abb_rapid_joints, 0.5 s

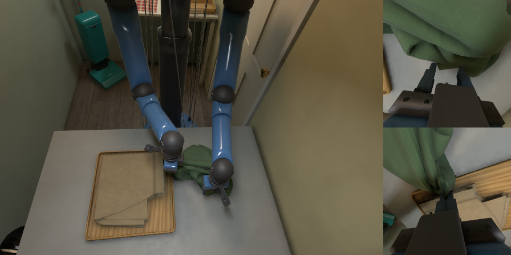R joints -19 23 87 0 -110 -61, 541 -58 102, 0 0 -100, 99 -17 0, 5. L joints -11 35 57 0 -92 -169, 627 110 42, 0 0 -100, -1 100 0, 50. Torso joints 685. Base. Camera 898 -102 937, -55 15 -82, 12 99 10
T_ROB_R: MoveAbsJ [-18.9,23.2,87.1,0.1,-110.4,-61.2], vmax, fine, tool0;
T_ROB_R: g_MoveTo 5.4;
T_ROB_L: MoveAbsJ [-11.0,35.0,56.7,0.0,-91.6,-168.7], vmax, fine, tool0;
T_ROB_L: g_MoveTo 49.7;
Set_torso [685.3];
Set_base [0.0,0.0,0.0];

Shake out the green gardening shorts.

T_ROB_R: MoveAbsJ [-18.8,23.2,86.9,0.1,-110.3,-61.3], vmax, fine, tool0;
T_ROB_R: g_MoveTo 0.0;
T_ROB_L: MoveAbsJ [-11.6,36.3,54.1,-0.7,-90.6,-165.6], vmax, fine, tool0;
Set_base [0.1,0.0,0.0];
